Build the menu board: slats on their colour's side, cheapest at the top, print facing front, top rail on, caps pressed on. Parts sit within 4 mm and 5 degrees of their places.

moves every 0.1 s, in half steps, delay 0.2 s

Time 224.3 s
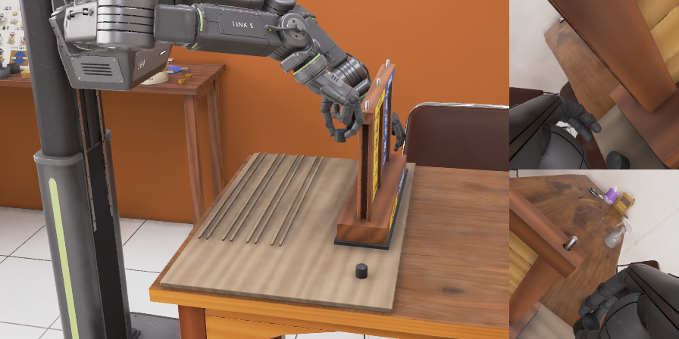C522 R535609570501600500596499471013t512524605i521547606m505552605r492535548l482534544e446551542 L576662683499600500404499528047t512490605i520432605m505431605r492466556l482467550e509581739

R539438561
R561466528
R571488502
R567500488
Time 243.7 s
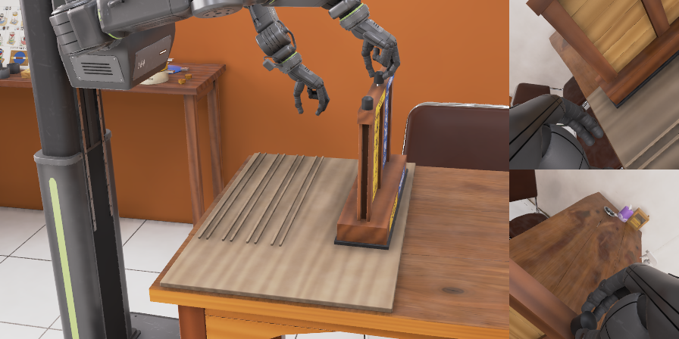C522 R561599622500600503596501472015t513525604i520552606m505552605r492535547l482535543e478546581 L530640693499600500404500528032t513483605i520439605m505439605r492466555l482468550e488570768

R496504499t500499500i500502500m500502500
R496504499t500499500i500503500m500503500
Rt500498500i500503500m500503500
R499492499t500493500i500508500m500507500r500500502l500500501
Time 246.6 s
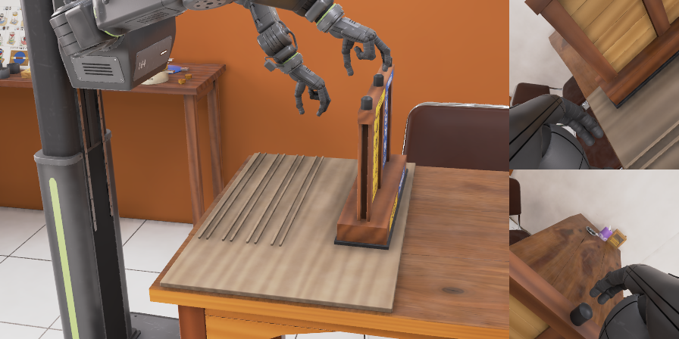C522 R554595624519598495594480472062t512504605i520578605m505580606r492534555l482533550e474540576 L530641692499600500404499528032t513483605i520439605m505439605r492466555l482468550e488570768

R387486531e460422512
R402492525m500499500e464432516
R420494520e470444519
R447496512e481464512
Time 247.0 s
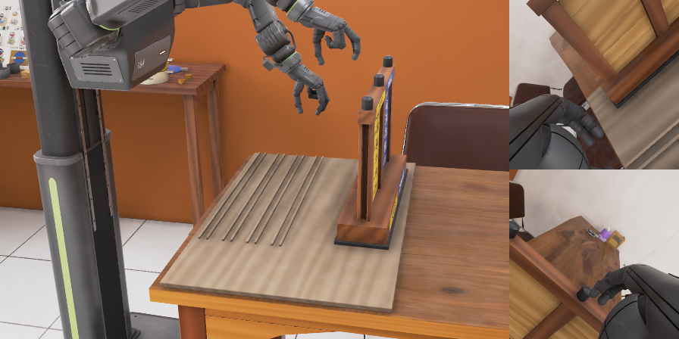C522 R538591629520598496594480472061t512503605i520576605m505576605r492534555l482533550e469530575 L529640693499600500404500528032t513483605i520439605m505439605r492466555l482468550e488570769

Re489480509
hold
hold
hold
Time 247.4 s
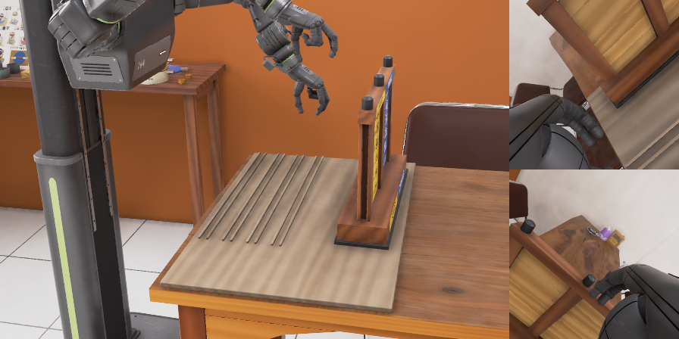C522 R528590632520598495594480472060t512503605i520576605m505576605r492534555l482533550e465523577 L530640693499600500404500528032t513483605i520439605m505439605r492466555l482468550e488570768

hold
hold
hold
hold
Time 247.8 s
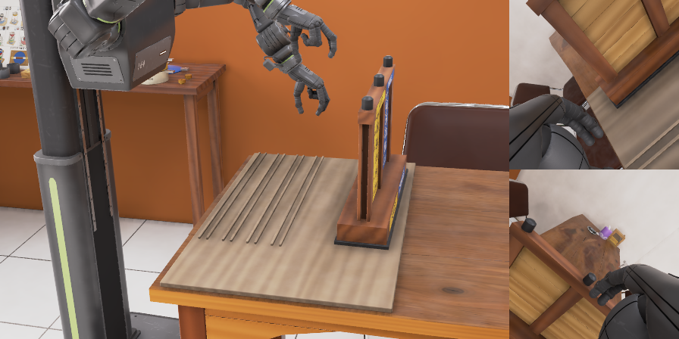C522 R528590632519598495594481472060t512503605i520576605m505576605r492534555l482533550e464523578 L530640693499600500404499528032t513483605i520439605m505439605r492466555l482468550e488570768

hold
hold
hold
hold
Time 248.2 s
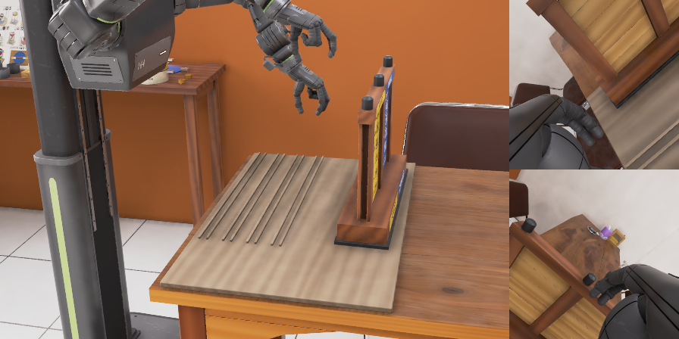C522 R528590632519598495594481472060t512503605i520576605m505576605r492534555l482533550e464523578 L530640693499600500404500528032t513483605i520439605m505439605r492466555l482468550e488570768

hold
hold
hold
hold
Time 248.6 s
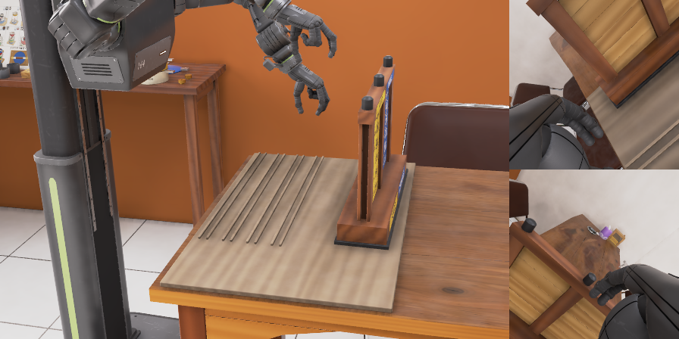C522 R528590632519598495594481472060t512503605i520576605m505576605r492534555l482533550e464523578 L530640693499600500404500528032t513483605i520439605m505439605r492466555l482468550e488570768

done
